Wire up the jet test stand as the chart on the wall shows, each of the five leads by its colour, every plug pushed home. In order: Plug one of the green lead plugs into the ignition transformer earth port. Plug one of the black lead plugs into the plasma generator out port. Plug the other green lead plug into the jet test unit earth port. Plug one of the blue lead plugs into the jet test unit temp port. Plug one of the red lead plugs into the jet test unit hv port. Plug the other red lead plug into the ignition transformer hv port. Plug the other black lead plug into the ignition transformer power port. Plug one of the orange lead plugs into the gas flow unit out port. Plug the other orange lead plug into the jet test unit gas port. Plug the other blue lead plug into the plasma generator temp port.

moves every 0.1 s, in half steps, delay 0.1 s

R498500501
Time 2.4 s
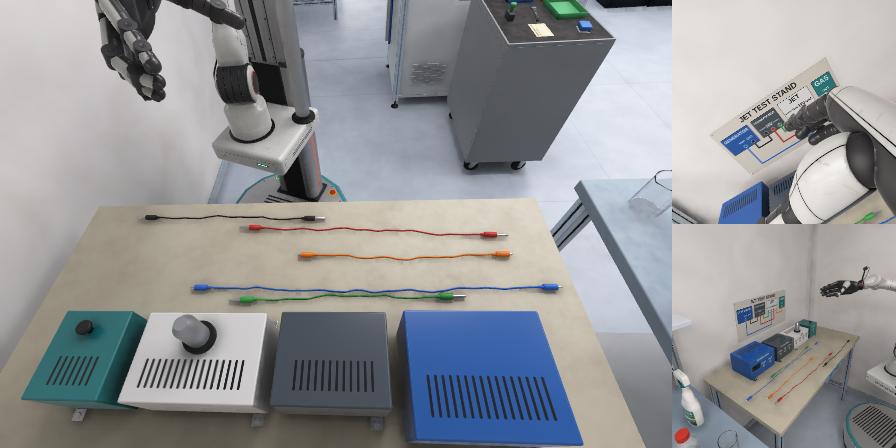C554 R447549369580536452449497414136t521485675i530648677m506649678r482650673l460647646e409556530

Ri499500500m500498500
Ri497500500m500473498r500485502l500497502
Ri494500500m501437479r501441491l502469509
R500498500i493500499m502424446r502417458l509424494
Rm503447440r503432425l510415454
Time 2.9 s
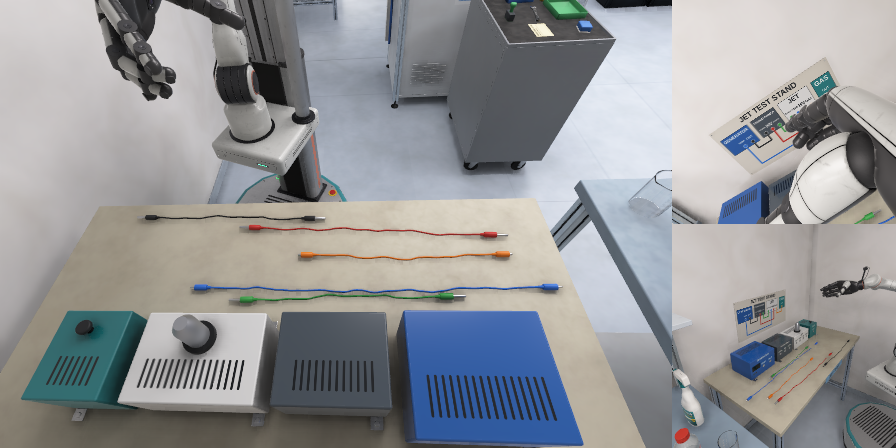C554 R447549369580536452449497414117t521484675i525648677m506598665r483605669l462624654e409556530

Rm502479459r502471436l506448436
Rm501496485r501495468l501487452
Rm500499491l500501483
Rm500500493r501500497l501500495
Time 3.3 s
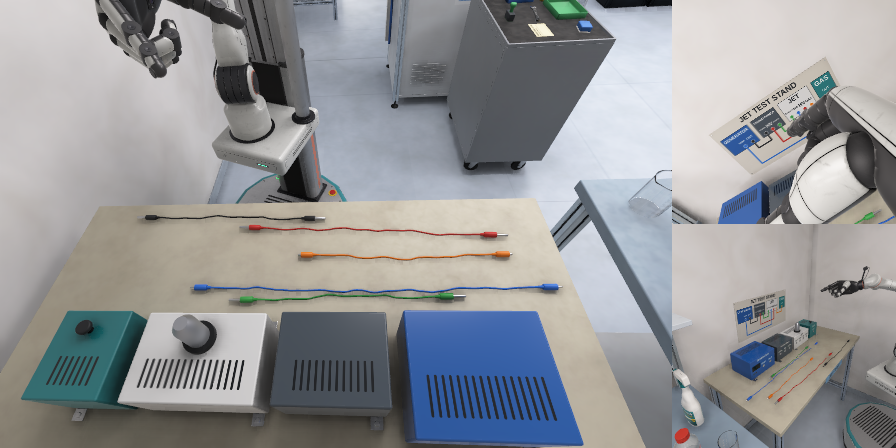C554 R447549369580536452449497414097t521484675i522643678m509562612r485557596l469554590e409556530

Rl501500497 B500503502
B500510505
Rl501501498 B500520511
Rl501501498 B500531516
